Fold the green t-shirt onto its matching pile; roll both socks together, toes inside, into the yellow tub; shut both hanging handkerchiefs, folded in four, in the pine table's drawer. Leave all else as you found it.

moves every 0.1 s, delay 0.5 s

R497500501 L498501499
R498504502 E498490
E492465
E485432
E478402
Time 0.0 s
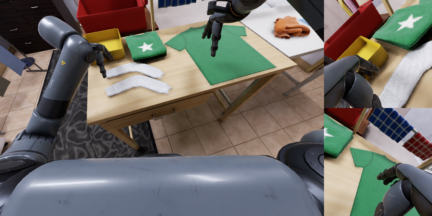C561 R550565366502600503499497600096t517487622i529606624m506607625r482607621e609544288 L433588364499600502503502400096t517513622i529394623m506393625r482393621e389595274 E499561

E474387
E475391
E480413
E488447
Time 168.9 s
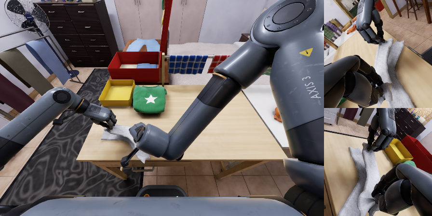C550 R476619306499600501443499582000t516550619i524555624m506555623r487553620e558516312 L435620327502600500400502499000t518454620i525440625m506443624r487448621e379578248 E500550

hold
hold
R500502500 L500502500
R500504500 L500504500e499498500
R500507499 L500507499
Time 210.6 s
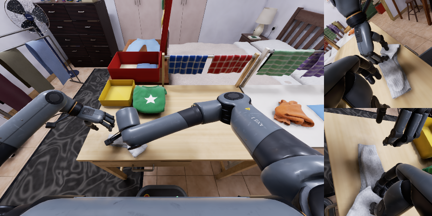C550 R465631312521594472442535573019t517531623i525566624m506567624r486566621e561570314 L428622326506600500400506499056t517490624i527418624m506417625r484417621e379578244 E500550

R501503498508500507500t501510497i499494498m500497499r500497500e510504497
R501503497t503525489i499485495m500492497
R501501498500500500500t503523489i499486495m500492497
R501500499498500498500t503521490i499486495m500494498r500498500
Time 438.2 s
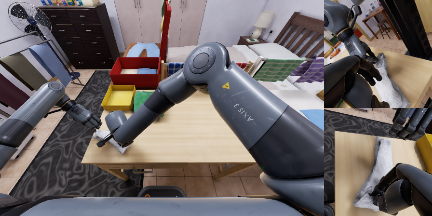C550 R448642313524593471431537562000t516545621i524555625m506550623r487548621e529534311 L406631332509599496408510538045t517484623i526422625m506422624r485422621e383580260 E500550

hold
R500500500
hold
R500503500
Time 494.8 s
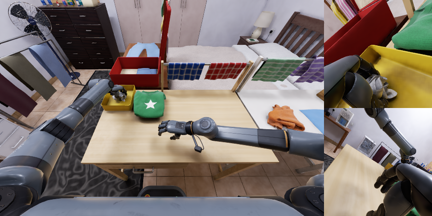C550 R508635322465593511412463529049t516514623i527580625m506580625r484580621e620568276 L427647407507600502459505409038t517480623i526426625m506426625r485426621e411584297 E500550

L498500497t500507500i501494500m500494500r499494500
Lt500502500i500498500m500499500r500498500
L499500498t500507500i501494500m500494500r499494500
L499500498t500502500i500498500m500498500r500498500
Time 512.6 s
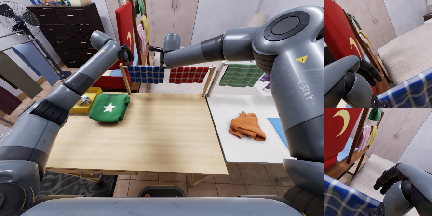C550 R502586418480596521509480598040t517519623i526575625m506576625r485576621e562520313 L453585420521596520500520402040t517481624i526425625m506424624r485424621e412569305 E500550

Ri500501500
Rt499500500i500498500m500498500r500497500 Lt500500501i500502500m500502500r500503500
Rt500504499m500499499 Lt500497500i500502500m500501500
Rt500508498i500495499m500498499 Lt500493499i500503500
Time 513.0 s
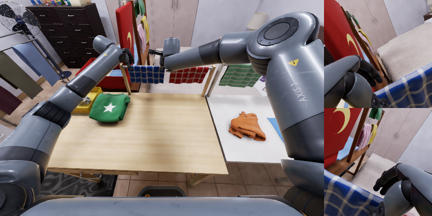C550 R502589418480596521509480598033t517523623i526572624m506574624r485574621e562523314 L453589421522596520500520402034t517477623i526428625m506426624r485426621e413571305 E500550

Rt500501500i500499500m500499500 Lt500498500i500501500
Rt500500501i500498500m500498501r500497500 Lt500499500i500502500m500502500r500503500
Rt500498500i500501500m500501500 Li500501500m500501500
Rt501504499i500497499m500499499 Lt500495499i500503500m500502500
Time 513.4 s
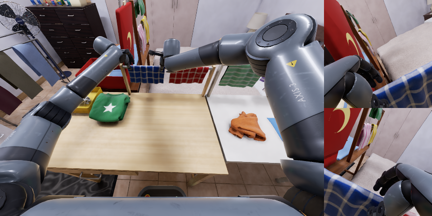C550 R502590418480596521509480598034t517522624i526572625m506573625r485573621e562523314 L453590421522596520500520402035t517479623i526428625m506427624r485427621e413571305 E500550

Rt500501500i500500501m500499500 Lt500499500i500502500m500503500
Rt500503500i500498500m500498500 Lt500498500m500501500
Rt500506499i500497499m500497500 Lt500502500m500501500
Rt500500501i500497500m500499501r500497500 Lt500499500i500501500r500503500
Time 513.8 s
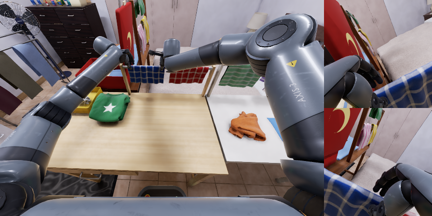C550 R502590418480596521509480598028t517525623i526569625m506571625r485570621e562523314 L453590421521596520500520402029t517475623i526430625m506428624r485430621e413571305 E500550

Ri500501500m500501500r500495500 Lt501495499i500504499m500502499
Rt500501500i500499500m500499500r500495500 Lt500498500i500502500m500504500
Rt500501500i500499500m500497500r500499500 Li500501500m500501500r500503500
Rt500502499i500499500m500499500r500498499 Lm500500501r500501500
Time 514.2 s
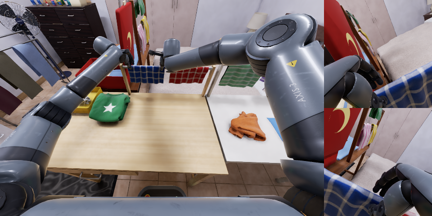C550 R502590418480596521509480598024t517527623i525568625m506570624r486568621e562523314 L453590421521596520500520402024t517472623i525433625m506431624r486432621e413571305 E500550

Rt500506499i500498500m500499500r500498499 Lr500502500
Rt500507498i500497499m500499499 Lt500496500i500502500m500502500r500503500
Rt501509498i500496499m500498499 Lt500498501i500503501m500505500r500501500
Rt501509498 Lt500499500i500501500m500501500r500502500
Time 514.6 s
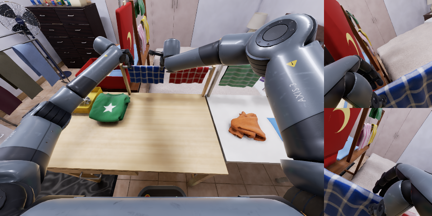C550 R502590418480596521509480598022t517528624i525566624m506569624r486564621e562523314 L453590421521596520500520402019t517470623i525436624m506433624r486435621e413571305 E500550

Ri500497499 Lt501493498i500504499m500503499r500504500
Lt501492498i500505499m500503499r500505500
Rt501509498m500498500 Lt501490498i500505499m500504499r500503499
Lt501489498i500504499r500504498
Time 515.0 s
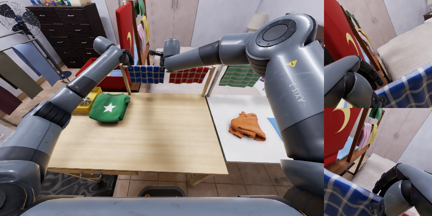C550 R502590418480596521509480598017t517531623i525563624m506567624r486564621e562523314 L453590421521596520500520402019t517470623i525436624m506433625r486438621e413571305 E500550

Ri500496500 Lt501490497
Lt501492498i500502500r500503499
Ri500496499 Lt500494498i500501500r500501499
Rt501509497i500495498m500497499
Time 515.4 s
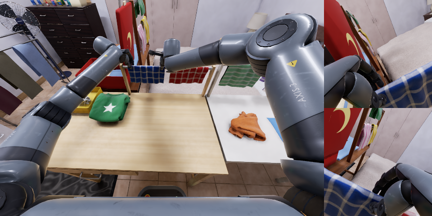C550 R502590418480596521509480598016t517532623i525563624m506566624r486565621e562523314 L453590421521596520500520402013t517468623i525440624m506437624r486439622e413571305 E500550

hold
Ri500496499
Rt501509498 Lr500500501
Lr500500501
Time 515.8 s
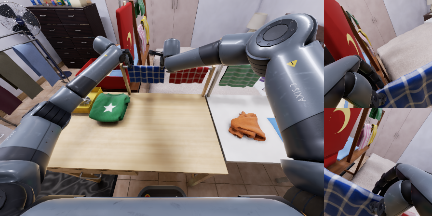C550 R502590418480596522509480598015t517533623i525563624m506566624r486565621e562523314 L453589421521596520500520402010t517467623i525442624m506438624r486440621e413571305 E500550

Lr500501500
Lr500502499
hold
Lt501494499
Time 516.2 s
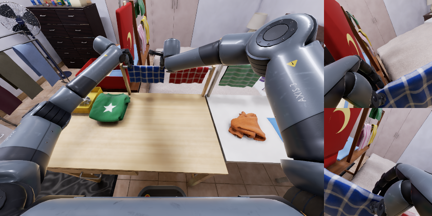C550 R502590418480596522509480598015t517533623i525562624m506566624r486565621e562523314 L453589421522596520500520402010t517467623i525442624m506439624r486439621e413571305 E500550

Rt501506498i500498499m500498499r500499499 Lt501497499i500499500m500500501r500499500
Rt500499500i500502500m500501500r500502500 Lt500503500i501494500m500496500r500495500
Rt500493500i501506500m500503500r500504500 L500503501t500508500i501490500m500493500r499492500
Rt500492501i501506501 Lt500509501i501491501
Rt500493501
Rt500497500m500501500
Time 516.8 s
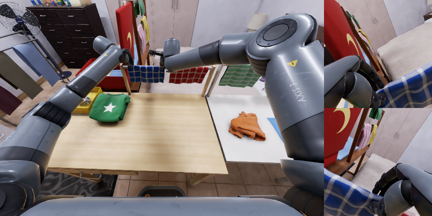C550 R502589418480596522509480598015t517533623i525563624m506566624r486565621e562523314 L453589421521596520500520402010t517467623i525442624m506439624r486439621e413571305 E500550

Lt500501500
hold
hold
R500499500
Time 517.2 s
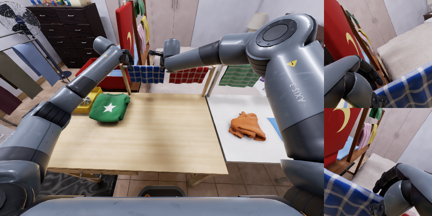C550 R502590418480596521509480598024t517528623i525568624m506568624r486568621e562523314 L453590421521596520500520402024t517473623i525433624m506432624r486432621e413571305 E500550

hold
L500500499
R500501500 L500502500
R500502500 L500503500
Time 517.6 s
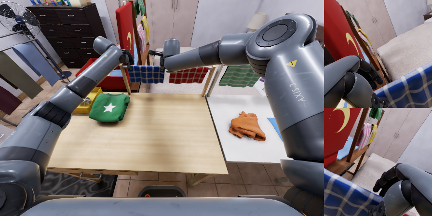C550 R502590418480596521509480598028t517525623i526569625m506569624r485569621e562523314 L453590421521596520500520402028t517476624i525431625m506431624r485431621e413571305 E500550

R500503500 L500504500
R500504500 L500503500
hold
hold
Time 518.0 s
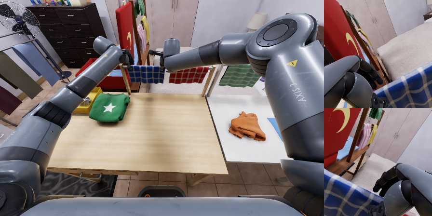C550 R502590418480596521509480598028t517525623i526569625m506569624r485569621e562523314 L453590421521596520500520402028t517476624i525431625m506431624r485431621e413571305 E500550

Rt500502500i500498500m500499500r500498500 Lt500498500i500502500m500501500r500502500
Rt500503500m500499500 Lt500496499m500501500
Rt500501500 Lt500498500r500501500
Rt500502500i500498500r500497500 Lt500498499i500502499r500501500
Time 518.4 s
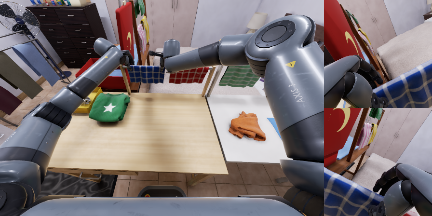C550 R502591418480596521509480598028t517525623i526569625m506569624r485569621e562524314 L453591421521596520500520402028t517476624i525431625m506431624r485431621e413572304 E500550

Rt501505499i500496499m500499500r500495500 Lt500495499i500504499m500501500r500503500
Rt500503500i500497500m500497500r500498500 Lt500498500i500502500m500503500
Rm500499500r500499499 Lm500500501r500504500
Rt500505499i500497499m500499500r500498499 Lt500502501m500500501r500501500
Rt501510497i499494498m500497499 Lt500501500i500501500m500501500r500503500
Rr500499500 Lt500495499i500503499m500503499r500501500
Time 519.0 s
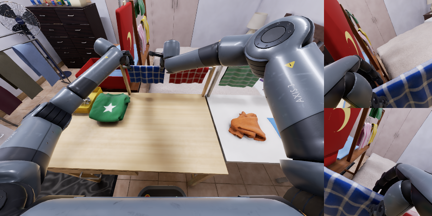C550 R502591418480596521509480598024t517527623i525567625m506568624r486566621e562524314 L453592421521596520500520402024t517473623i525434625m506432624r486433621e413572304 E500550

Rt501509498r500498500 Lt501493499i500504499r500502499
Lt501491498i500505499m500503499r500502499
Lt501491498i500505499
Lm500503499
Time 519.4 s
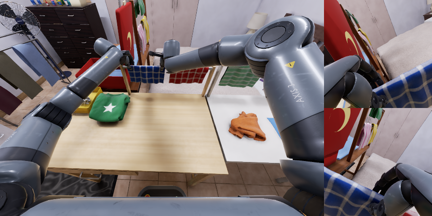C550 R502591418480596521509480598020t517529623i525564625m506567624r486565621e562524314 L453592421521596520500520402021t517471623i525436625m506433625r486436621e413572304 E500550

Rr500497499 Li500506498
hold
hold
Lt501491498
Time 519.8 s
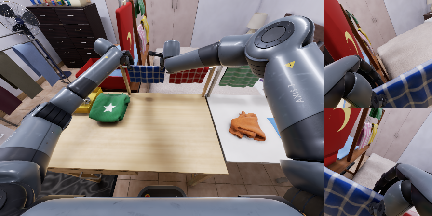C550 R502591418480596521509480598019t517530623i525564624m506566624r486565621e562524314 L453592421521596520500520402017t517470623i525437624m506435624r486437621e413572305 E500550

hold
hold
hold
hold
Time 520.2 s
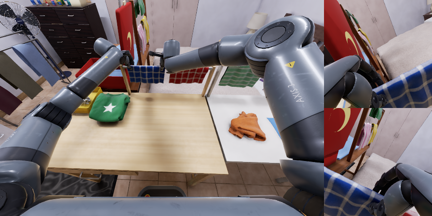C550 R502591418480596521509480598019t517530623i525564624m506566624r486564621e562524314 L453592421522596520500520402017t517470623i525437624m506436624r486437621e413572305 E500550

hold
hold
hold
R500499500
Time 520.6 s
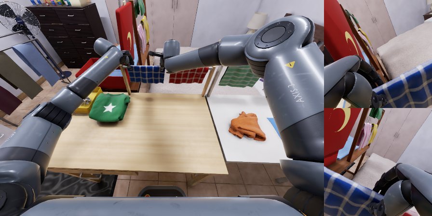C550 R502591418480596521509480598019t517530623i525564624m506566624r486564621e562524314 L453591421522596520500520402017t517470623i525437624m506436624r486437621e413572305 E500550

R500498500 L500499500
R500497500 L500498500
R500497499 L500497499
R500497499t501509498 L500497499
R500497499 L500497499t501490497
L500497500
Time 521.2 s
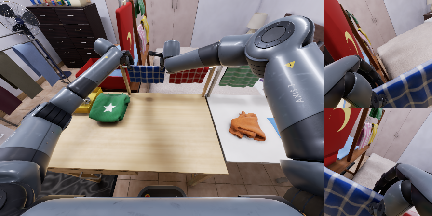C550 R502591418480596521509480598019t517530623i525564624m506566624r486564621e562524314 L453591421522596520500520402017t517470623i525437624m506436624r486437621e413572305 E500550

R500498500i500495499 L500497500
R500499500t501507498i500495499m500498500 L500499500t501492498i500503500
R500499500 L500499501
R500499501t501507498i500496499m500497499 Lt500498499i500500501m500501500
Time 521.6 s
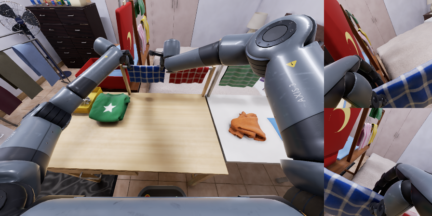C550 R502590418480596521509480598018t517530623i525563624m506566624r486564621e562523314 L453591421522596520500520402016t517470623i525438624m506436624r486437621e413572304 E500550

R500499501i500496499 L500500501t500498500
Rt500502500i500499500m500499500r500499500 L500500501t500498500m500501500
R500500501 L500499501t500497500i500501499
R500499501 L500499501t500495499i500503499m500502500
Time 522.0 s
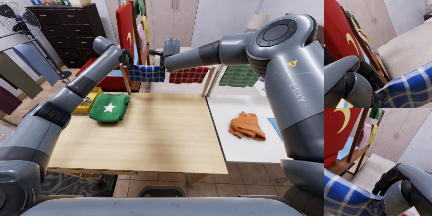C550 R502589418480596522509480598013t517533623i525561624m506565624r486564621e562523314 L453590421522596520500520402011t517467622i525441623m506437624r486438621e413571305 E500550

Rt500502500i500499500m500499500r500499500 L500499501t500494499m500502500
R501499501t500504499i500498500 L500499501i500503500
Rt500505499i500497500m500498500r500499500 L500499501t501495499m500502500
R500499501t500506498i500497499r500499500 L500499501t501495498i500503499
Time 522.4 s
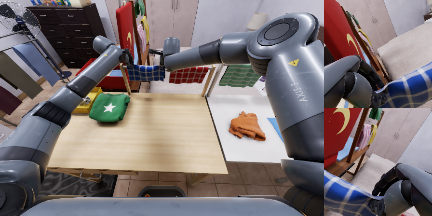C550 R502588418480596522509480598009t518535622i525559623m506563624r486563621e562523314 L453589421521596520500520402009t517465622i525441624m506438624r486439620e413571305 E500550

R500498500t500506498i500497499m500498499r500499500 L500499500m500502500
Rm500498499r500499500 L500499500t500496499i500504499
R500499500r500499500 L500499500
R499498500r500499500 L500498500
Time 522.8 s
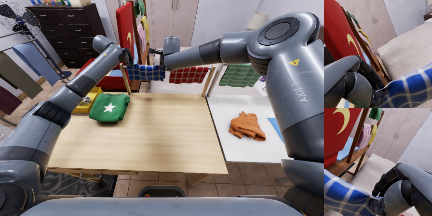C550 R502588418480596521509480598008t517535623i525558624m506562624r486562621e562522314 L453588421521596520500520402003t517462622i524444624m506440624r486439620e413571305 E500550

Rm500499500r500499500 L500498500t500496499m500502500
R500498500r500499500 L500498500t501495499i500504499
Rr500499500 L500498500
R500498500m500499500r500499500 L500498500m500502499
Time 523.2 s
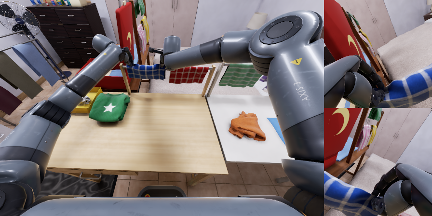C550 R502587418480596521509480598002t517540621i524555623m506561624r486561621e562522314 L453588421521596520500520402000t518460621i524444624m506442624r486439620e413571305 E500550

R500497500r500499500 L500497499t500494498i500505498
R500495500r500499500 L500496499
R500495500r500499500 L500495500m500502499
R500495500r500499500e498496499 L500495500
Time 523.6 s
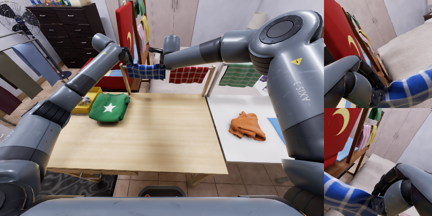C550 R502587418480596521509480598001t517540621i524556623m506560624r486560621e562522314 L453587421521596520500520402000t517460622i524445624m506443624r486439620e413570305 E500550

R500496500r500499500e498495498 L501496500
R500496499 L500496500
Rr500499500
hold
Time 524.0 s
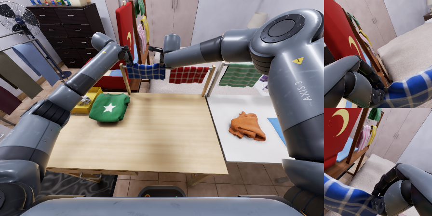C550 R502585418480596521509480598001t517540621i524556623m506560624r486559621e562521313 L453586421521596520500520402000t517459622i524445624m506443624r486439620e413570305 E500550

R500500500r500499500
Ri500498500
Rr500499500
hold
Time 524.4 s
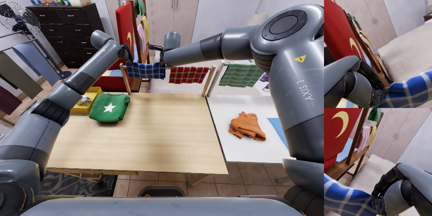C550 R502584418480596521509480598001t517540621i524556623m506560624r486558621e562520313 L453584421522596520500520402000t517459622i524445624m506443624r486439620e413569306 E500550

Rt501503500m500499500r500499500
Ri500497499
Rt501504499r500499499
Ri500496499m500498500
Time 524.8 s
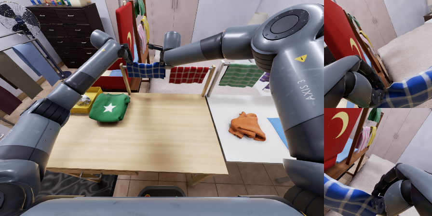C550 R502583418480596521509480598001t517540621i524556623m506560624r487557621e562520313 L453584421522596520500520402000t517459622i524445624m506443624r486439620e413569306 E500550

Rr500499500
Rt501504499r500501500
Rt501505499
Rr500499500
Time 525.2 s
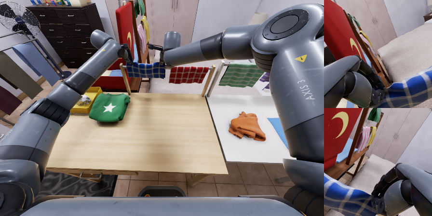C550 R502583418480596521509480598000t517540622i524556624m506559624r487556621e562520313 L453584421522596520500520402000t517459622i524445624m506443624r486439620e413569306 E500550

Ri500495498m500498499r500501500
Rt501505498
Rr500500501
Rr500501500
Rt501509497i499493498m500497499r500499500 Lt501491497i499507498m500503499
R500498500t502519492i499487495m500494498r500497499 L500498500t503481492i499512495m500506497r500502500
R500496500t504527486i499482492m500492496r500497499 L500496500t504473486i499518492m500509496r500503499
R500494500t504528486r500497499 L500494499t504473486r500503499
R500492499i498481491r500498499 L500492499r500503499
R501489499m500492497 L500488499i498518491
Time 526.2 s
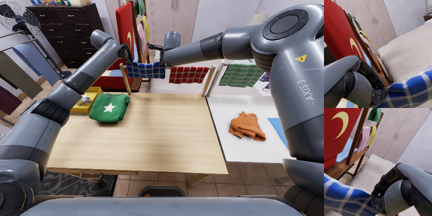C550 R502583418480596521509480598000t517541622i524556624m506558624r487556621e562520313 L453584421522596520500520402000t517459622i524445624m506443624r486439620e413569306 E500550

R501487499r500499500 L500486499t505473486i498519491m500508496
R501485499t505527486 L500485499r500501500
R500483499i498480491 L500484499
R500482499m500491496r500499500 L499482499
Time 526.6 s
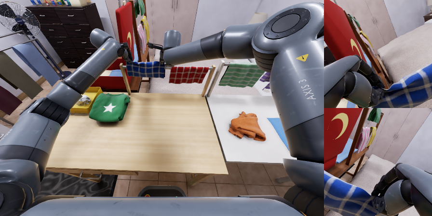C550 R502582418480596521509480598000t516542621i524556624m506556623r487553620e562519313 L453583421522596520500520402000t516457621i524445624m506445623r486441620e413568306 E500550

R500482499e499491496 L499482499m500509496r500501500
R500482498r500499500e498490496 L500482499
R500483498t506528486r500499500 L500482498
R501485498 L499485498r500501500
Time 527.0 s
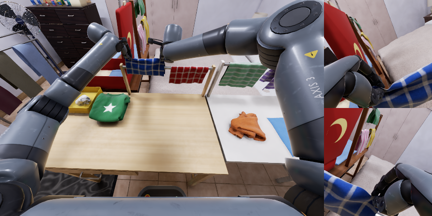C550 R502577418480596522509480598000t516543621i524556624m506556624r487551619e562517312 L453577421521596520500520402000t516457621i524445624m506445623r487443619e413566307 E500550

R501486498r500499500 L500486498
R501487497i498479491m500490496 L500488496e497493500
R501488494r500499500 L500488494r500501500e495493499
R500489490t506528485 L500488491
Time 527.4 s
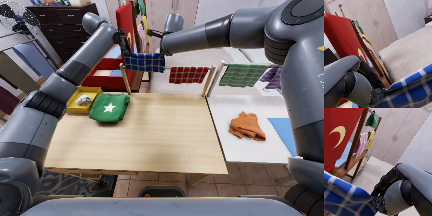C550 R502569418480596522509480598000t515543621i524556625m506556624r487551619e562513310 L453569420522596520500520402000t517457621i524445624m506445623r487444619e413562308 E500550

R500489488t506529485i498479490r500499500 L500488488
R501489486m500490495 L500490486r500501500
R501491484r500499500 L501492484
R501493484r500499500 L500494483r500501500
